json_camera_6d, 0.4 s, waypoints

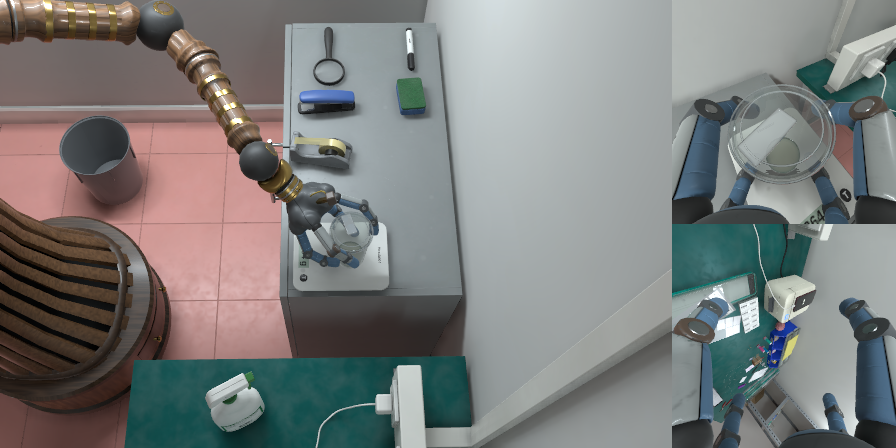R -187 548 1066, 70 62 35, 35 12 -93, 195, tips 0 -110 179, 109 0 179, 0 109 179, -109 0 179. L 36 47 1500, 69 63 35, -1 49 -87, 105, tips 0 65 178, 59 0 178, 2 -60 179, -57 1 178. Camera 1470, 1 -42 -91
{"right": {"position": [-0.187, 0.548, 1.066], "rotation": [0.619, -0.775, 0.129, 0.350, 0.125, -0.928], "gripper": 0.195, "thumb": [0.000, -0.110, 0.179], "index": [0.109, 0.000, 0.179], "middle": [0.000, 0.109, 0.179], "ring": [-0.109, 0.000, 0.179]}, "left": {"position": [0.036, 0.047, 1.500], "rotation": [0.720, -0.599, -0.350, -0.012, 0.494, -0.869], "gripper": 0.105, "thumb": [0.000, 0.065, 0.178], "index": [0.059, 0.000, 0.178], "middle": [0.002, -0.060, 0.179], "ring": [-0.057, 0.001, 0.178]}}

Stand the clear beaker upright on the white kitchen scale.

{"right": {"position": [-0.187, 0.548, 1.066], "rotation": [0.618, -0.775, 0.129, 0.350, 0.125, -0.928], "gripper": 0.195, "thumb": [0.000, -0.110, 0.179], "index": [0.109, 0.000, 0.179], "middle": [0.000, 0.109, 0.179], "ring": [-0.109, 0.000, 0.179]}, "left": {"position": [0.036, 0.047, 1.501], "rotation": [0.720, -0.599, -0.350, -0.011, 0.495, -0.869], "gripper": 0.138, "thumb": [0.000, 0.083, 0.178], "index": [0.079, 0.000, 0.178], "middle": [0.000, -0.079, 0.178], "ring": [-0.079, 0.000, 0.178]}}
